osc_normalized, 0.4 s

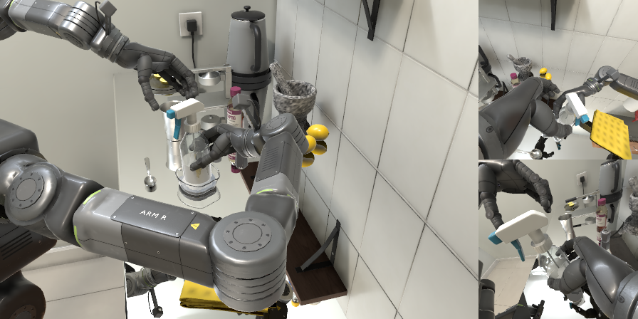R 355 -268 119, -47 67 -57, 82 57 0, 54, tips 15 14 124, 21 82 126, 4 84 125, -13 82 122, -27 79 109. L 361 -219 243, -23 -63 -74, -93 36 -1, 76, tips 15 -1 124, 21 -92 125, 4 -92 125, -13 -93 121, -27 -94 107. Camera -260 -733 622, 72 42 -55, 50 -86 0

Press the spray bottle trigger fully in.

[0.000, 0.000, 0.000, 0.000, 0.000, 0.000, 0.19, 0.000, 0.000, 0.000, 0.000, 0.000, 0.000, 0.000, 0.000, 0.000, 0.000, 0.000, 0.000, 0.000, 0.000, 0.000, -0.054, -0.085, -0.107, -0.019, -0.012, 0.080, -0.58, 0.000, 0.000, 0.000, 0.000, 0.000, 0.000, 0.000, 0.000, 0.000, 0.000, 0.000, 0.000, 0.000, 0.000, 0.000]
